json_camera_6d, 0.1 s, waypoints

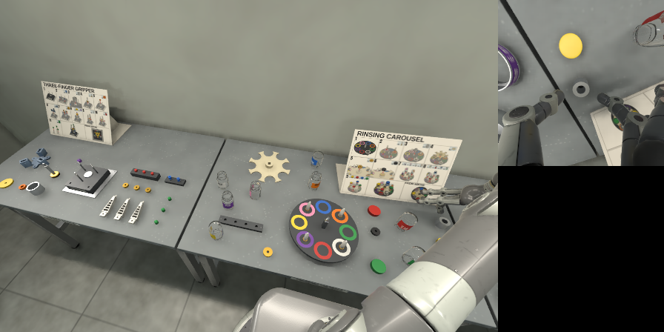R 808 197 856, -3 65 76, -76 -51 40, 60, tips 0 -43 176, 30 124 157, 0 40 178, -30 125 157. Base. Camera 855, 0 -66 -75
{"arm": {"position": [0.808, 0.197, 0.856], "rotation": [-0.647, 0.565, -0.512, -0.762, -0.506, 0.404], "gripper": 0.060, "thumb": [0.000, -0.043, 0.176], "index": [0.030, 0.124, 0.157], "middle": [0.000, 0.040, 0.178], "ring": [-0.030, 0.125, 0.157]}, "base": [0.000, 0.000, 0.000]}

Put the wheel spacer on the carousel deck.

{"arm": {"position": [0.810, 0.198, 0.857], "rotation": [-0.647, 0.570, -0.506, -0.762, -0.503, 0.407], "gripper": 0.059, "thumb": [0.000, -0.044, 0.176], "index": [0.030, 0.124, 0.157], "middle": [0.000, 0.040, 0.178], "ring": [-0.030, 0.124, 0.157]}, "base": [0.000, 0.000, 0.001]}
